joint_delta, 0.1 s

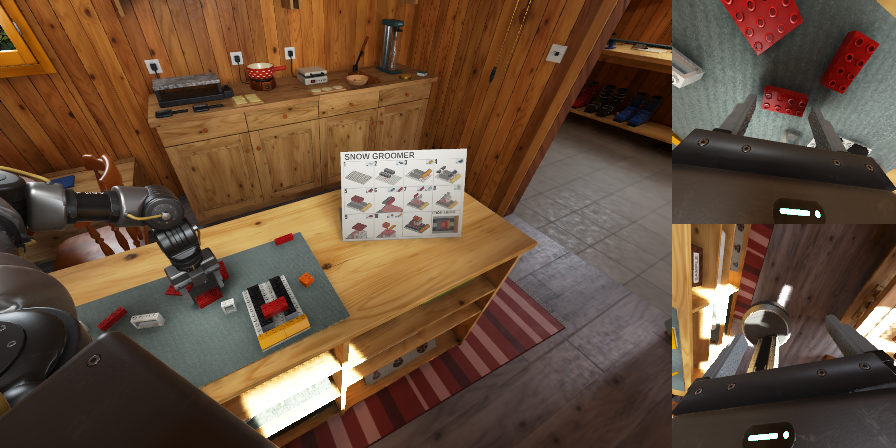R joints 136 41 -119 116 -78 31 159, 460 -305 381, 0 0 -100, 0 -100 0, 110. L joints 82 81 -112 104 -61 -8 -1, 345 562 49, 0 0 -100, 93 -36 0, 73. Torso joints 788. Base. Head 28 42. Camera 124 39 690, 66 35 -67, 47 -88 0

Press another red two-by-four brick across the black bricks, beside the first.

R500500500501500500500500 L476489492485533495491500 B500500500 E499500
